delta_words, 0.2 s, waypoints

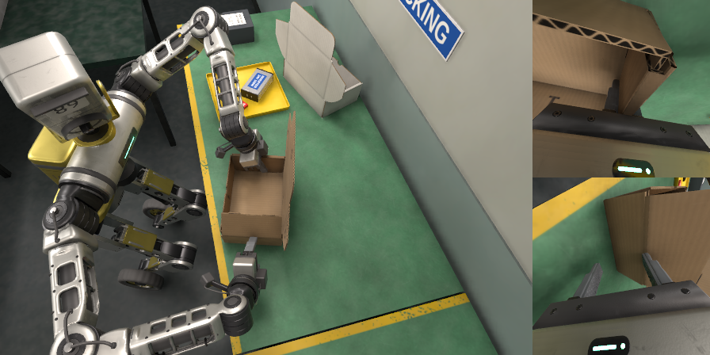R -26 815 246, 14 62 77, -7 -77 64, 71. L -3 855 538, 37 93 -2, 5 0 100, 9. Base. Camera 881, 0 86 50, 100 -1 0

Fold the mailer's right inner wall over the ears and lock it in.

R right 2 up 11 away 14 tipaway 0 close 7 L down 7 away 1 tipaway 0 close 2
